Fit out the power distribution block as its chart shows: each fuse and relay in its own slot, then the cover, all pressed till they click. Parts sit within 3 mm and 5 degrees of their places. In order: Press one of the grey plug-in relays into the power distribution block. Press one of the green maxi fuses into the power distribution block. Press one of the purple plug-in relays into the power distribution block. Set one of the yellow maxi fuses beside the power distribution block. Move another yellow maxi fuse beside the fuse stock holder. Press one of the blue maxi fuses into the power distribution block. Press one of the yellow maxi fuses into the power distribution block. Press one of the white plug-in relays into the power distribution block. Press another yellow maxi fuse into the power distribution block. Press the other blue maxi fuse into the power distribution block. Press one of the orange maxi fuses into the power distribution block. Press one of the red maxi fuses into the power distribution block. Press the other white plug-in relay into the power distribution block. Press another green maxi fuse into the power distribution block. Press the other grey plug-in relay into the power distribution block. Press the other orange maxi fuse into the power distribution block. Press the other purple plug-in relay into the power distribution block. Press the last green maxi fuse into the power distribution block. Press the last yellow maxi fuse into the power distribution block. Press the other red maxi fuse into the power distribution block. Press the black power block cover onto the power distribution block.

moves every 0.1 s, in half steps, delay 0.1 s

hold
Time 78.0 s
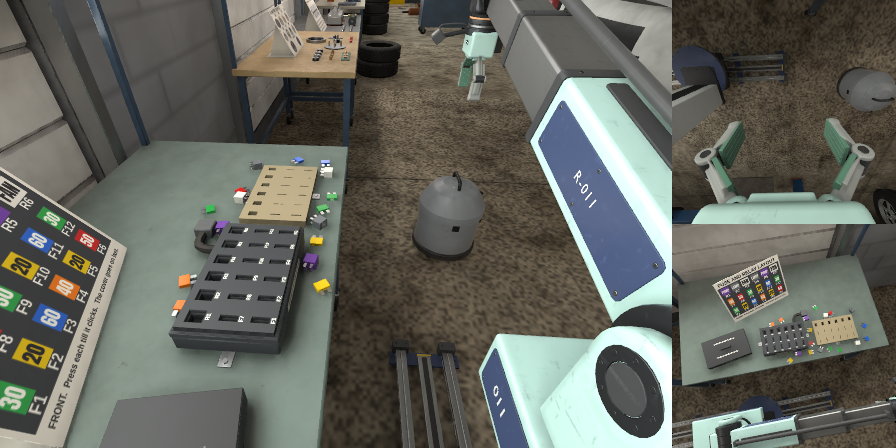C538 R577566456500600500508500600096e576515432

R500494500
R500482500e500482500
R500466500e500466500
R500456500e500456500
R500462500e500462500
hold
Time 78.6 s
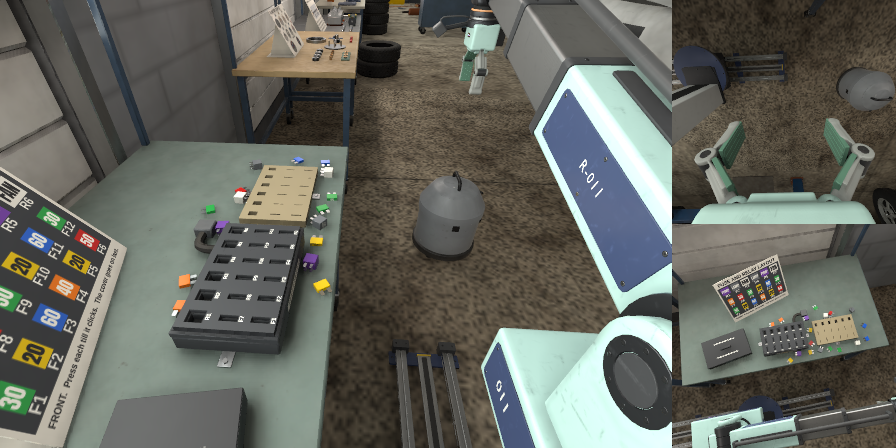C538 R577560456500600500508500600096e576509432

hold
hold
hold
R505512488498508499500
R511530472497518497500
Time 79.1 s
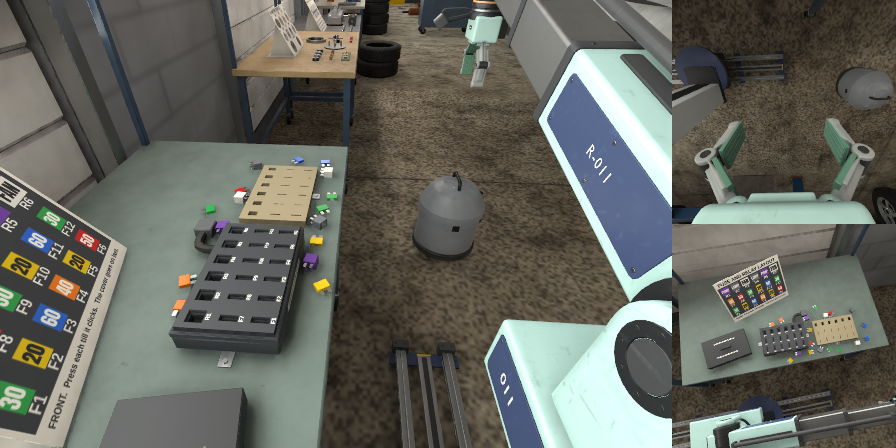C538 R577559456500600500509500600096e576508432

R520562445494536493500
R529588419490552488500
R538608398487564485500
R543618386486570481500
R546624381488572480500
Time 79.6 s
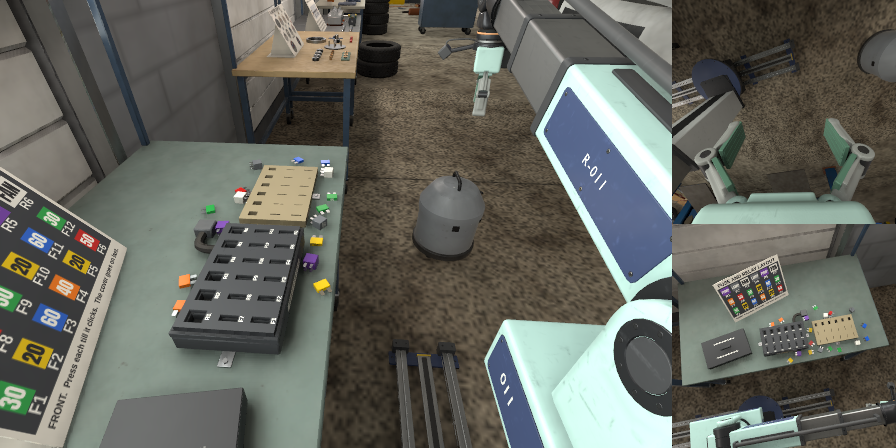C538 R583576440507599492543504590096e578524420

R543628384490572478500
R538630398492562479500
R531628417493550481500
R521608442494534487500
R513582465498520492500
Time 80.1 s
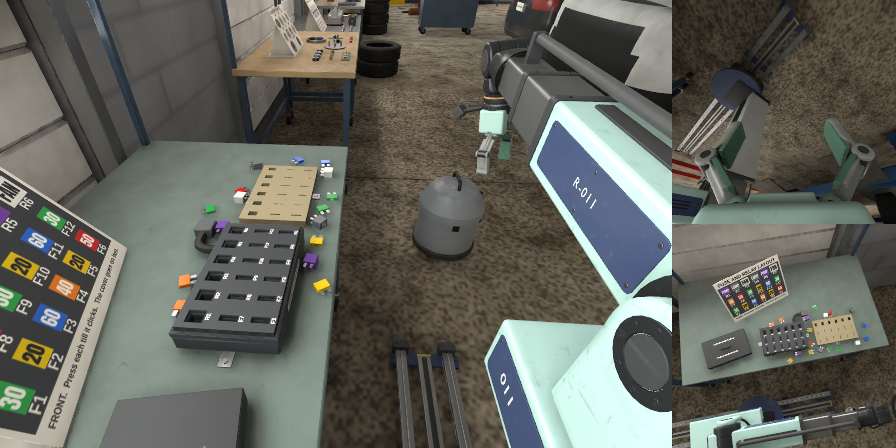C538 R590602421514597482576501565096e580547406

R506548484499510496500
hold
hold
hold
hold
R500500500 B500500502
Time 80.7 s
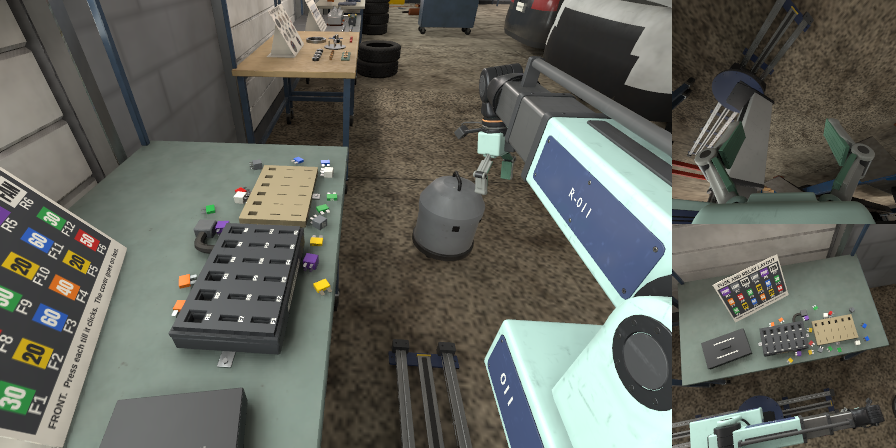C538 R591608419515597481578500562096e580552405

B500498507
B500496514
B500494522
B500493530
B500491538
